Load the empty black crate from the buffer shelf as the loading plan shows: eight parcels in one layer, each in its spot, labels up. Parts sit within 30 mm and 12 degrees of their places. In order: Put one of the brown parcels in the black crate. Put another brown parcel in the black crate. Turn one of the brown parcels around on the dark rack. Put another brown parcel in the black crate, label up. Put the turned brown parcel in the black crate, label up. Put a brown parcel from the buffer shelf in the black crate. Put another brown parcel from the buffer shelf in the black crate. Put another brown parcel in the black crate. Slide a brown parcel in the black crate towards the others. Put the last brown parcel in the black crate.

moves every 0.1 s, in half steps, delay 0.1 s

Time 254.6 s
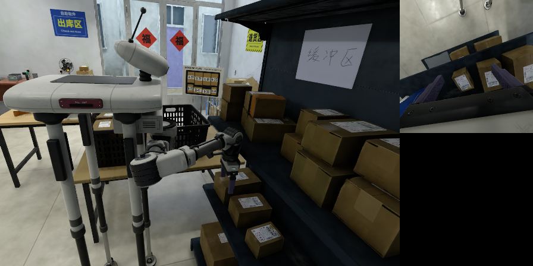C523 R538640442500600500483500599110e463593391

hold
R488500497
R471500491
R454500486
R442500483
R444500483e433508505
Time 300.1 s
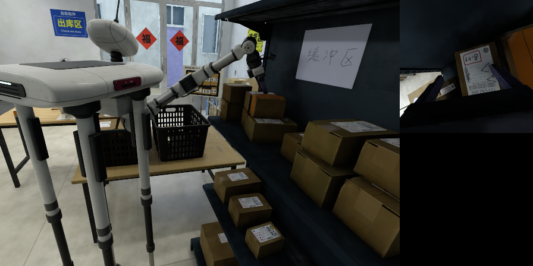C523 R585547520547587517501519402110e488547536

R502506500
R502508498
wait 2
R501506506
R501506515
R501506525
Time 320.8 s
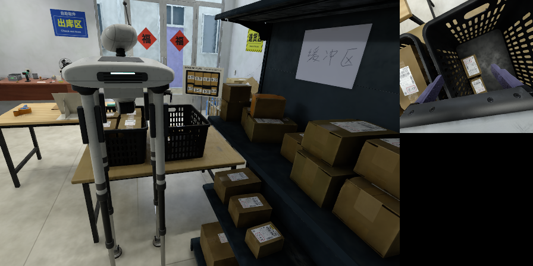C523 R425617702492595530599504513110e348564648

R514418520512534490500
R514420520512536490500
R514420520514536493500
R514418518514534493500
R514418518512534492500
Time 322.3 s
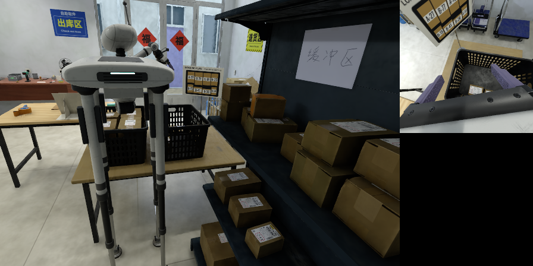C523 R437548716553576538561497421110e351557646

R510434510510528492500
R508452508507520495500
R505474503505512497500
hold
R500500502
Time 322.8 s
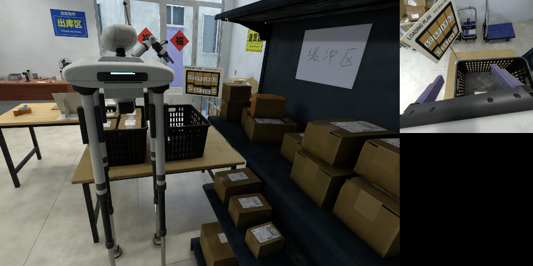C523 R438537717562571533547500412110e357555648

hold
B499500500
B496500499
B492499497
B486498495
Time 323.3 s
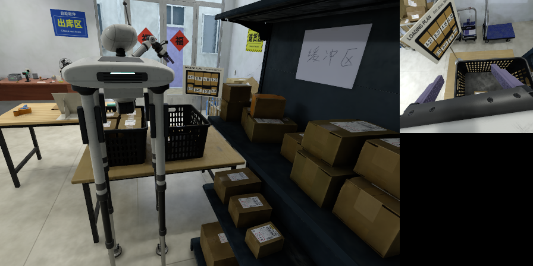C523 R439537716562571533547499412110e358555647

B479498492
B473498490
B468497489
R500498498 B462496487
B457496485
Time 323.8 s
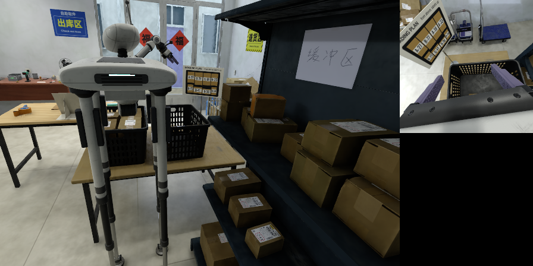C523 R453537701564571530544499410110e370555634

B452496483
B448495482
B444495480
B440495479
B436495478
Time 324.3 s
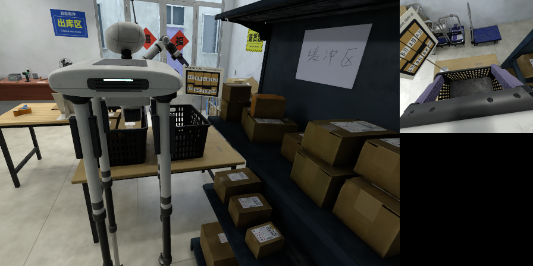C523 R476537674565571526538499407110e385554616

B434494477
B431494476
B429494475
B428494474
B427494474
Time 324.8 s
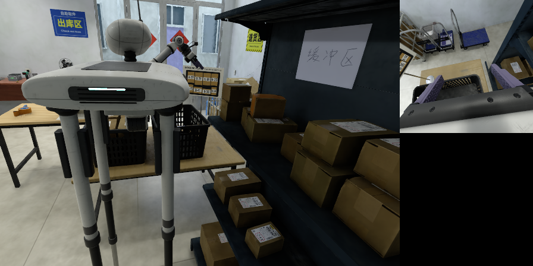C523 R508537629568571520528500404110e414554577

B426494474
B426494474
B427494474
B428494475
B429494476
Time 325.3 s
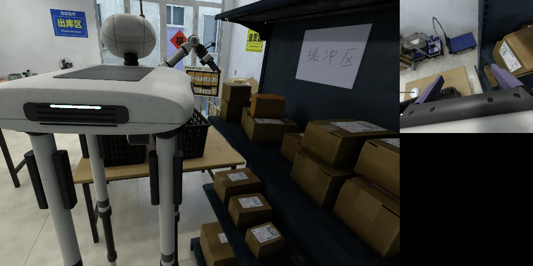C523 R534537582569571513519500402110e436554539

B431494476
B434495476
B437495478
B440495479
B444495480
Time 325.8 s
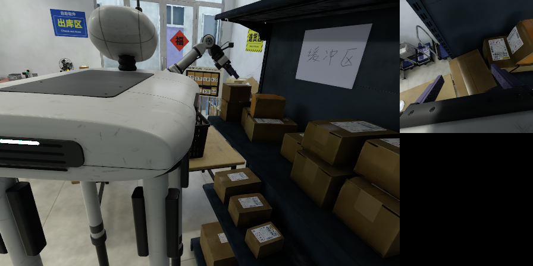C523 R553537538570571507511500401110e451554504

B448495482
B453496484
B458496485
B463497487
B468497489
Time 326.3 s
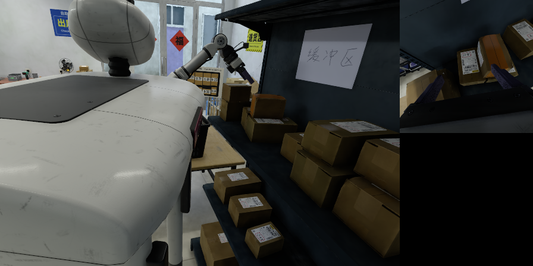C523 R564537509570571503505500400110e460554483

B474497491
B480498493
B486499495
B492499497
hold
